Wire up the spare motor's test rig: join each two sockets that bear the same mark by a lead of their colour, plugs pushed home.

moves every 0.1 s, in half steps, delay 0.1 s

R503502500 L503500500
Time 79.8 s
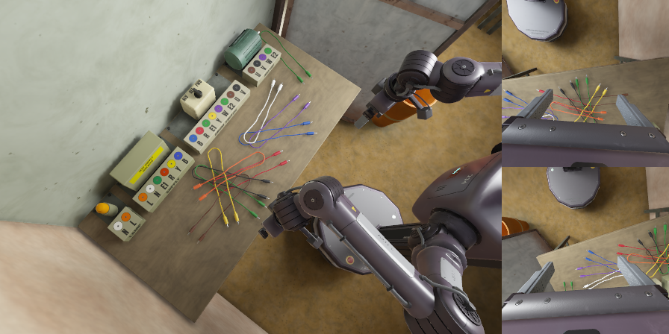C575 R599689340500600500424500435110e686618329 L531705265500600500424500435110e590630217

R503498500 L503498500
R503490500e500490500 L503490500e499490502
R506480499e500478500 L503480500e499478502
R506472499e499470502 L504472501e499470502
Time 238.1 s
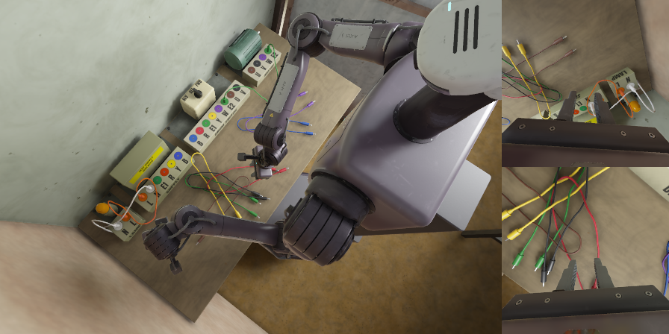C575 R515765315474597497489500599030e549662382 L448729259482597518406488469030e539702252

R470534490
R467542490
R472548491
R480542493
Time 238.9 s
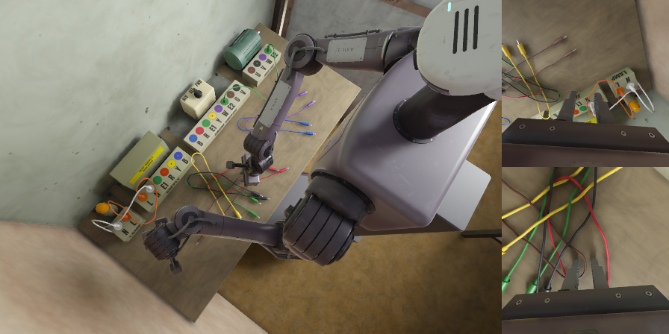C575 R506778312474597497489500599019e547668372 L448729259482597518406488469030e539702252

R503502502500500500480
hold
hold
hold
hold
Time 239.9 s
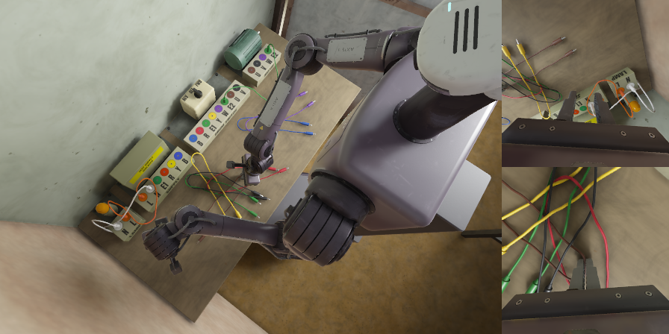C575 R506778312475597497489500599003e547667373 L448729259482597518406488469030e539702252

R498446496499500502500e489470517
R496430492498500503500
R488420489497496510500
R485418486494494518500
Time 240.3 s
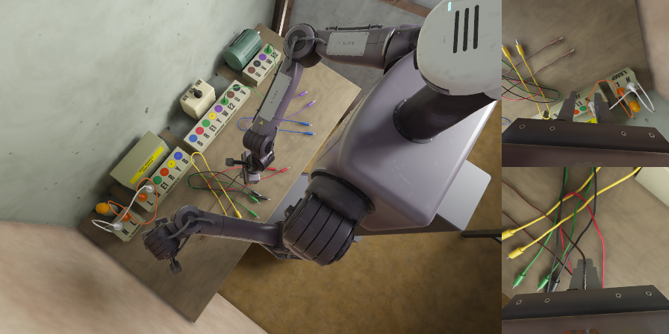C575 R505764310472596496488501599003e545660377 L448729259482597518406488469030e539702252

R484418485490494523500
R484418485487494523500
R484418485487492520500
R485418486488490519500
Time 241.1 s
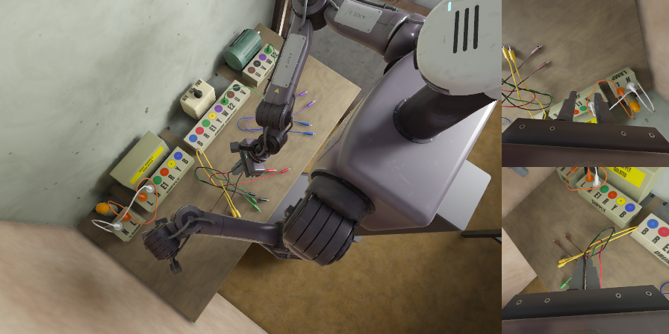C575 R498727305450583475472513595003e549641394 L448729259482597518406488469030e539702252

R496416492489486504500
R499418494492486504500
R501418496494488501500
R501418496500490497500
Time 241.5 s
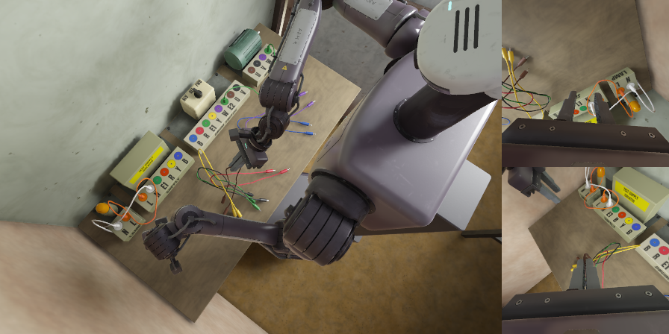C575 R497708303450579463462518591003e553631399 L448729259482597518406488469030e539702252

R504418495505492494500
R505420496510492490500
R507420498515494487500e480424470
R508422499518496486500e480418460
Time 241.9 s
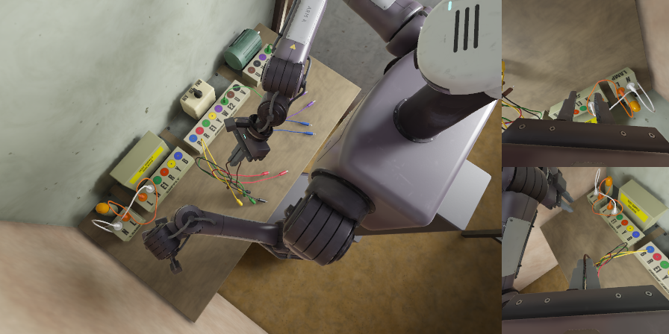C575 R498689302458583464457517589003e550617396 L448729259482597518406488469030e539702252

R508424499518496486500
R508428499517496488500
R507440500510496493500
R504458501505496496500
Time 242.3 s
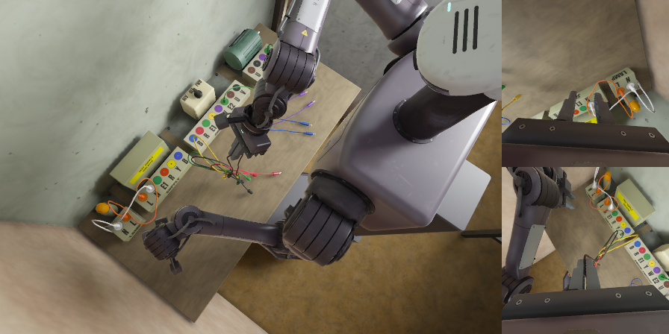C575 R499672302467591474456509589003e548603388 L448729259482597518406488469030e539702252

R504480501
hold
hold
hold
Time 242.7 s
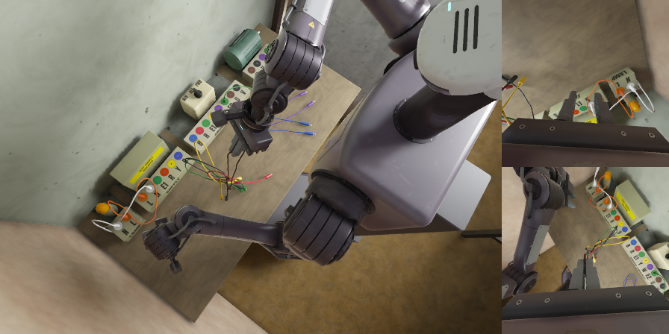C575 R499668302469592475455509589003e548601388 L448729259482597518406488469030e539702252

hold
hold
hold
R503500500
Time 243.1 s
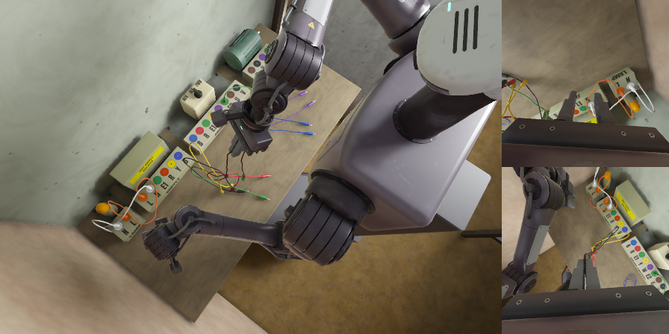C575 R499668302469592475455509589003e548602388 L448729259482597518406488469030e539702252

hold
hold
hold
hold
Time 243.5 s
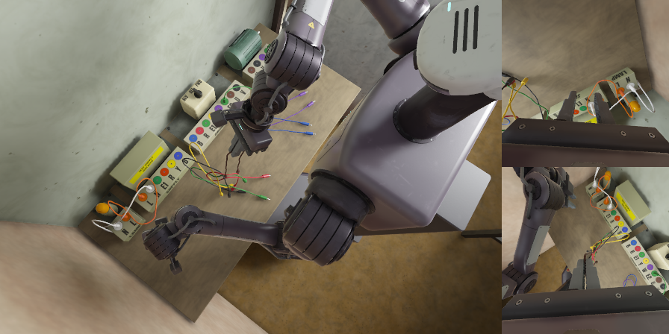C575 R499668302469592475455509589003e548601388 L448729259482597518406488469030e539702252

hold
hold
hold
hold
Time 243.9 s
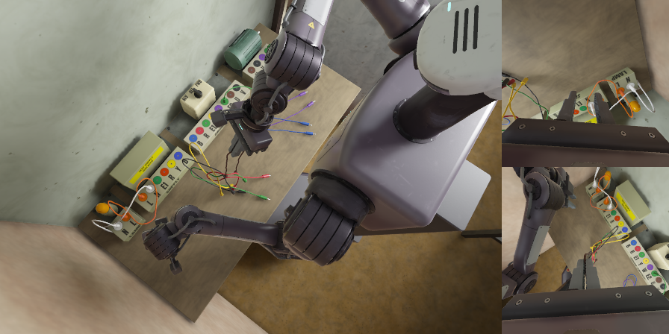C575 R499668302468592475455509589003e548601388 L448729259482597518406488469030e539702252

hold
hold
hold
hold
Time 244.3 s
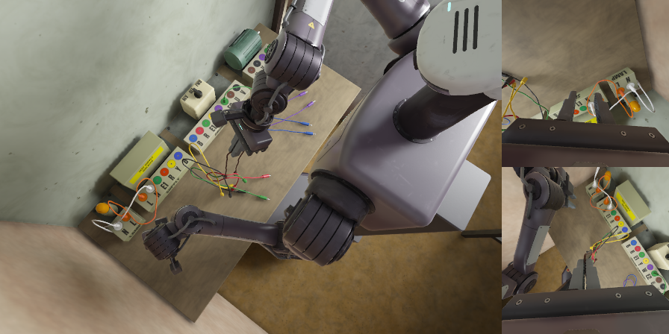C575 R499668302468592475455509589003e548601388 L448729259482597518406488469030e539702252

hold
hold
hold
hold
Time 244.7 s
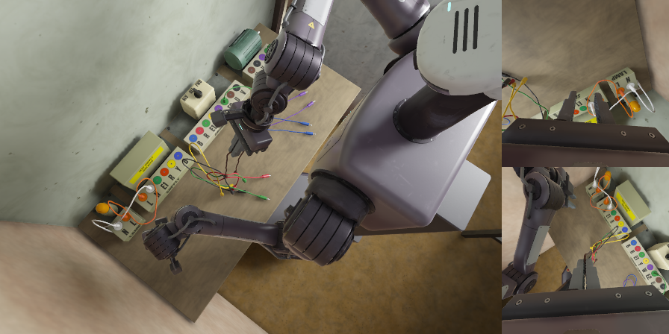C575 R499668302468592475455509589003e548601388 L448729259482597518406488469030e539702252

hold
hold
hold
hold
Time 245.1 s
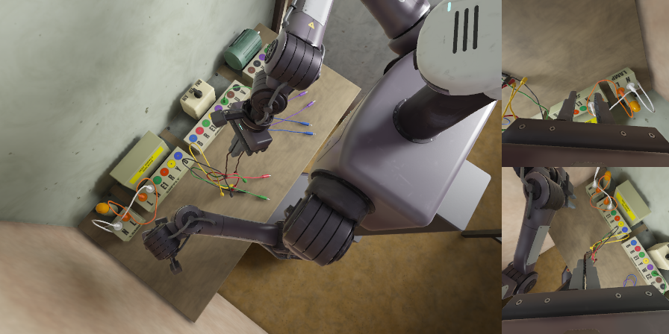C575 R499668302468592475455509589003e548601388 L448729259482597518406488469030e539702252

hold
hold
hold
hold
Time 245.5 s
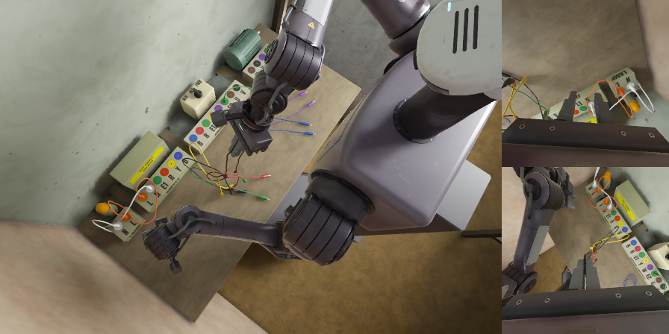C575 R499668302468592475455509589003e548601388 L448729259482597518406488469030e539702252

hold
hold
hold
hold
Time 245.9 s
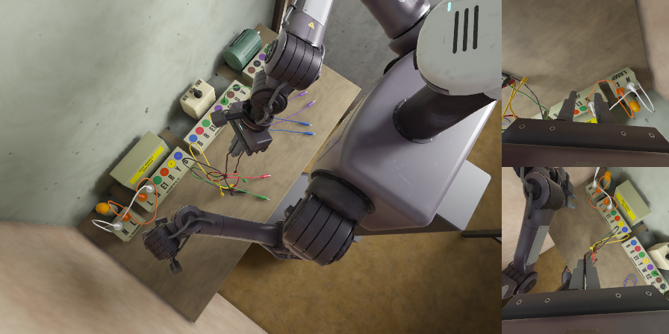C575 R499668302468592475455509589003e548601388 L448729259482597518406488469030e539702252

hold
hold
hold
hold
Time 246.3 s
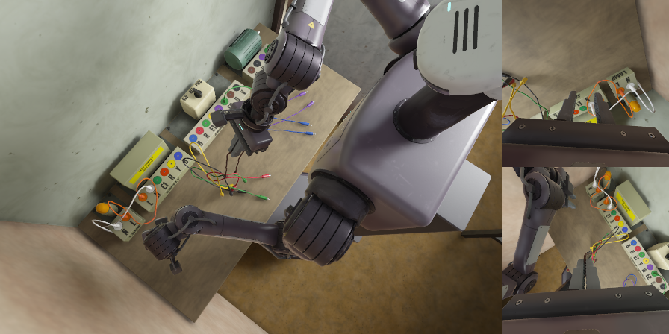C575 R499668302468592475455509589003e548601388 L448729259482597518406488469030e539702252

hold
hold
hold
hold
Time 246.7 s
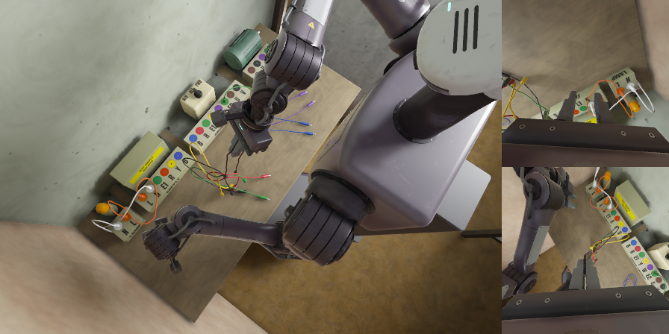C575 R499668302468592475455509589003e548601388 L448729259482597518406488469030e539702252

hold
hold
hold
R508516503
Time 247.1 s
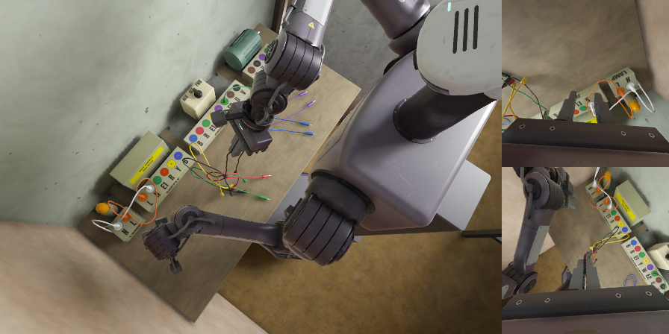C575 R499668302468592475455509589003e548601388 L448729259482597518406488469030e539702252

R512536507
R516550512
R519560515499500502500
R521562519498502509500
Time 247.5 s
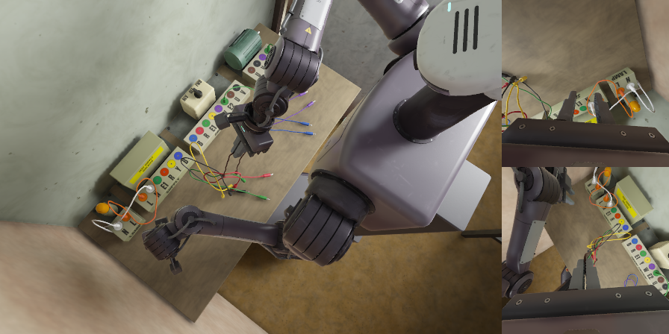C575 R501677304468591475455508589003e548607391 L448729259482597518406488469030e539702252

R523560520497504513500
R523558523502502514500
R522558527506500512500
R525558529509496502500
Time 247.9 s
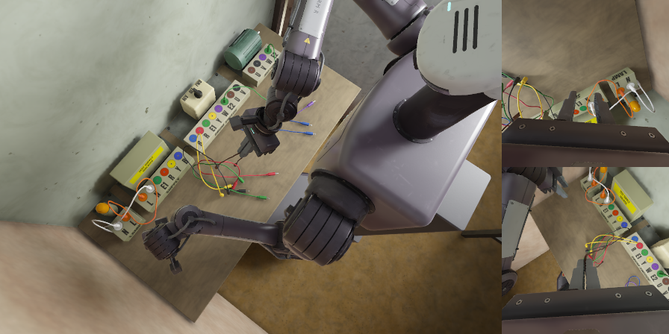C575 R505690309460588476455504589003e551614396 L448729259482597518406488469030e539702252

R529556532509494492500e509510512
R530552536498496486500e525520527
R534548538491502483500
R534544541489504484500
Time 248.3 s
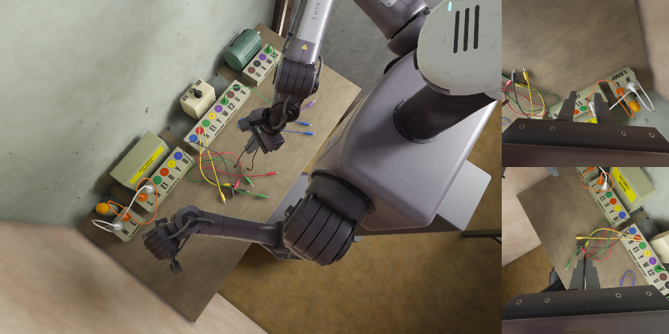C575 R511702316467591477454506588003e556620402 L448729259482597518406488469030e539702252

R533542543493502492500
R534540544496502495500
R534536544498502496500
R529530537
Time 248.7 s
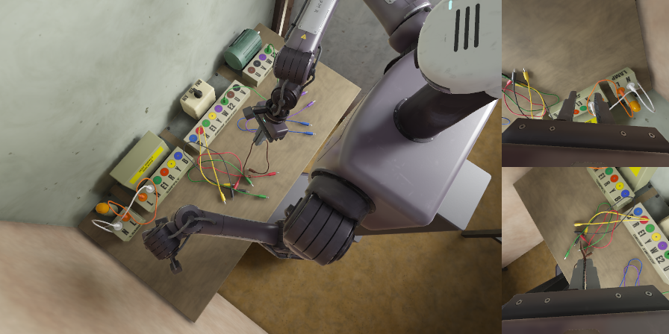C575 R518711326472592473456513589003e567625411 L448729259482597518406488469030e539702252

R523522530498500499500
R513512515
hold
hold
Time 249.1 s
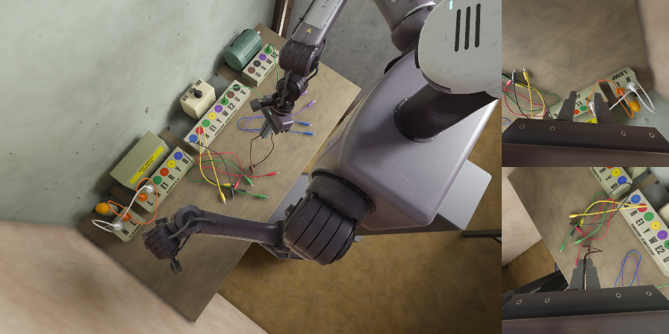C575 R522715332473592472456514589003e573627413 L448729260482597518406488469030e539702252

hold
hold
hold
hold
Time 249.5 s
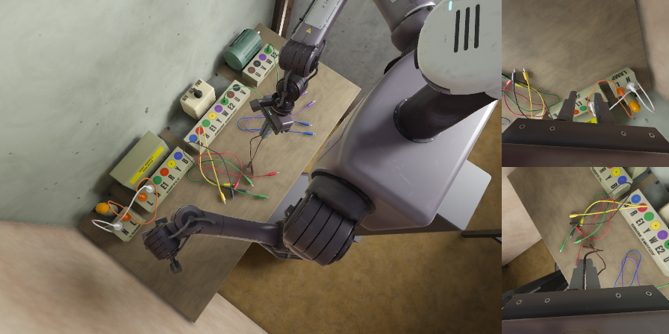C575 R521715331473592472456514589003e573627413 L448729259482597518406488469030e539702252

hold
R506512512500504497500
R513526525502508494500
R521542541502514491500
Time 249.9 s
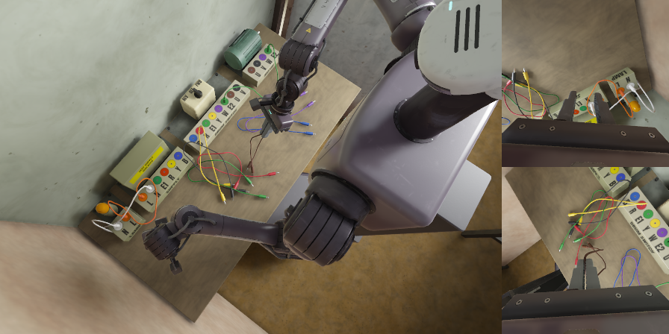C575 R523717334474593473459515590003e575628414 L448729259482597518406488469030e539702252

R529554555501518488500
R533560563501522488500e545516517
R536562565503522490500e543514513 Le494500491
R537562566504522488500
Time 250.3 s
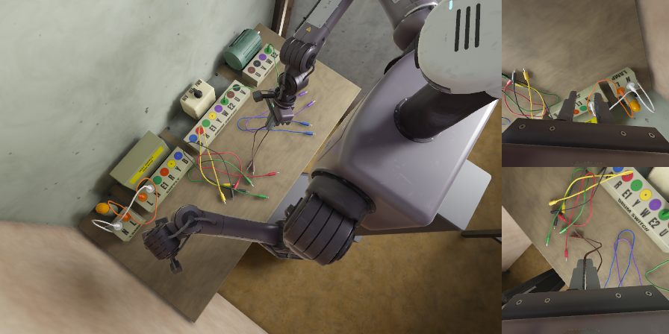C575 R529730348479595478475516595003e584632417 L448729260482597518406488469030e539702252

R537560566503524487500
R537560566503524487500
R539560568504524488500
R542558567506524489500
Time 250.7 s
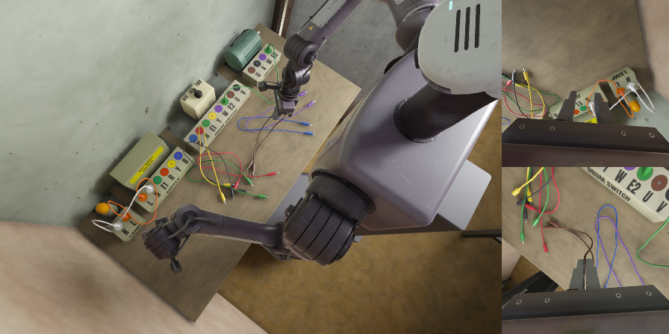C575 R537743363485597484495516599003e593636419 L448729259482597518406488469030e539702251

R540556566506524489500
R540556566506524489500
R543556566506524489500e538524499
R543556566506526492500e534520498
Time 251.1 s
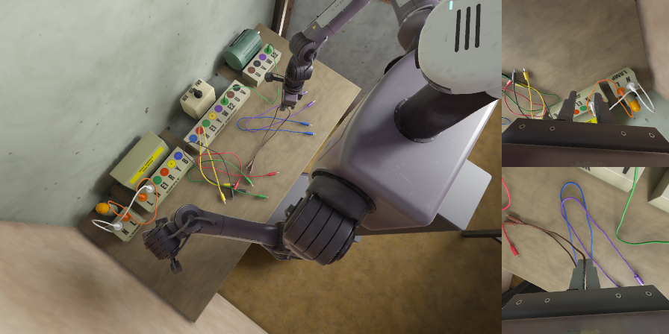C575 R546756378491599490515511598003e601641419 L448729259482597518406488469030e539702251

R543554566506524492500e524514498
R545554567507524490500e515516497
R544554564507524490500e512514497
R543552563506522492500e511516496
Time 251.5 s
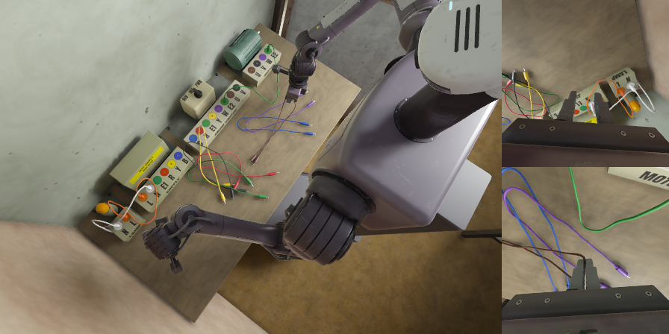C575 R555768393496600496534505594003e605644418 L448729260482597518406488469030e538702251

R541548559506520495500e516518495
R533538545505516496500e518522493
R523526530504510498521
R512514514
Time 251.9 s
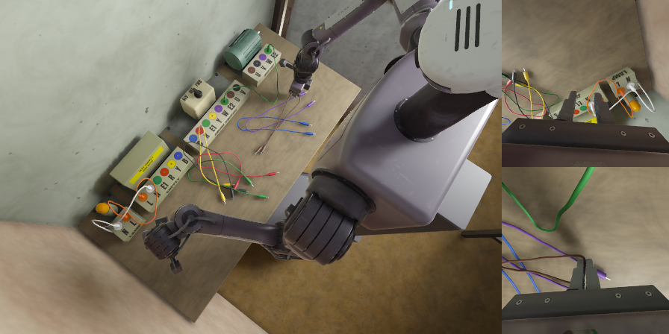C575 R563776404500600499545501589003e608648417 L448729260482597518406488469030e539702251

R503504502501502498500
hold
hold
hold
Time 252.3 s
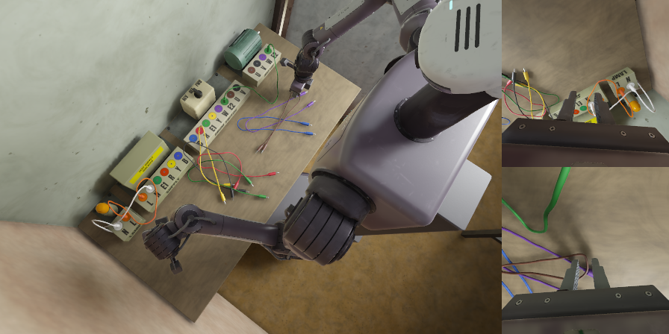C575 R563776404500600500546500589024e608648417 L448729260482597518406488469030e539702251

R501498498
R500486497
R497466498
R495442494
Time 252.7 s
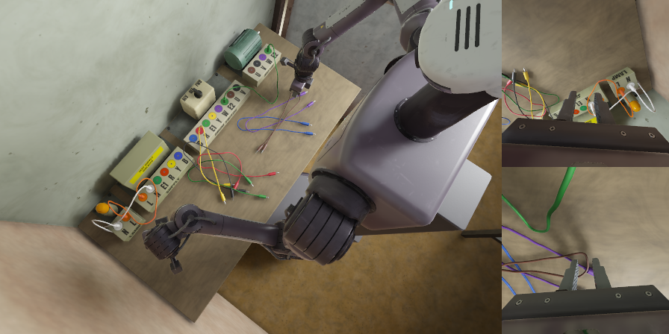C575 R562773404500600500546500589024e609646418 L448729260482597518406488469030e539702251

R493424490500500500506
R485414486
R481410483
R479414479
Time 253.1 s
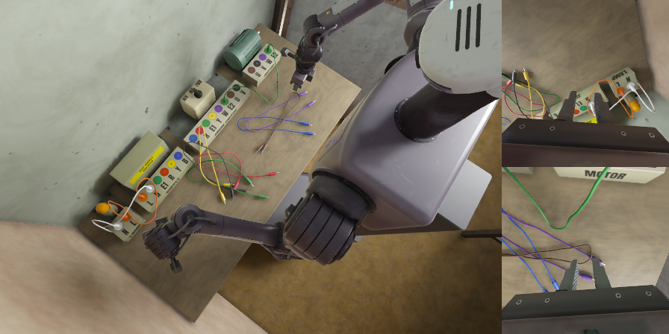C575 R559754401500600500546500589030e616639419 L448729260482597518406488469030e539702251

R477422480
R481440483
R487460487
R496482492
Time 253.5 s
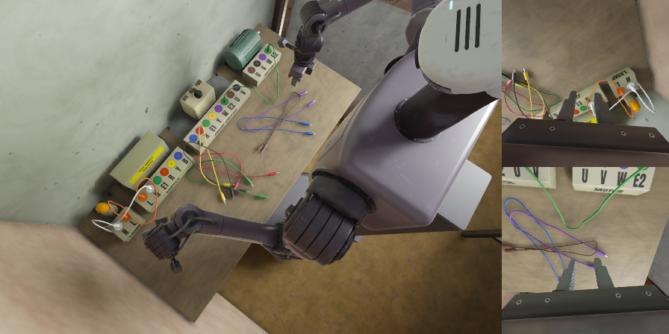C575 R555740398500600500546500589030e616635419 L448729259482597518406488469030e539702251

hold
R501502498
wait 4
R500502497
hold
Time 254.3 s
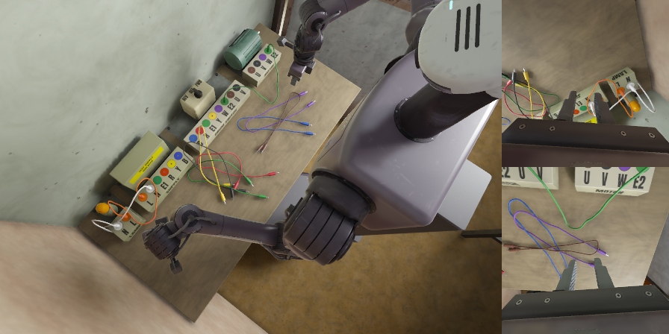C575 R555739398500600500546500589030e616635419 L448729260482597518406488469030e539702251

hold
hold
R504498498499508502500 L513504510497504500500
R506496499498518503500e513488500 L525508524494510501500
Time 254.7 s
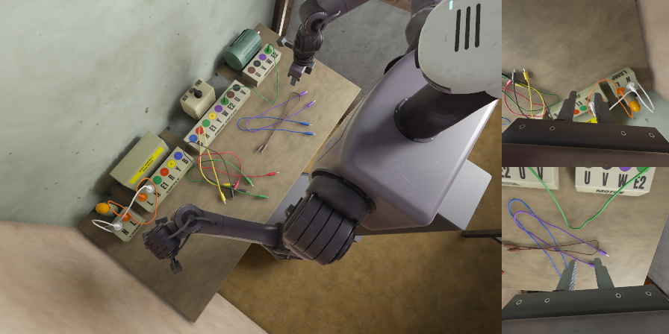C575 R555739397500600500548500588030e616635419 L449730260482597518405488470030e540702250

R510492500495530504500 L542508540489518502500
R509488502489542504500 L557506554483524502500
R510484500485550506500 L570506566480528503500
R510480500484554505500 L579508578480532500500
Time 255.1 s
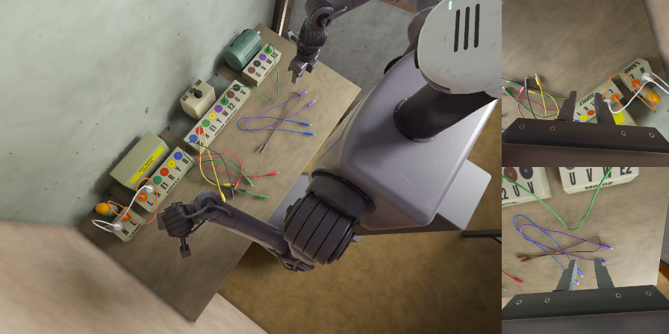C575 R557736398495600493572509569030e623633418 L461731272483598509402484488030e547700238

R507476500480556503500 L584516582483530499500e472474411
R507476500480558500500 L584524582488526499500e458476433
R510476500481558498500 L582532583494520501500e456484459
R514476498481556495500 L580536584499516502500e453492482
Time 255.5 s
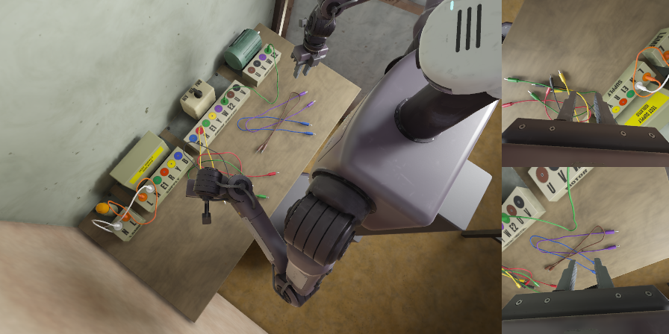C575 R558730398489598481594516529030e633631415 L479736291484599502402484510030e538695222

R517474498482556494500 L580540584499516502500e446498502
R515472497483558492500 L578542585497516500500e441504521
R515472497483558489500 L574544587494518501500e437510543
R517472498481556488500 L572544587490520500500
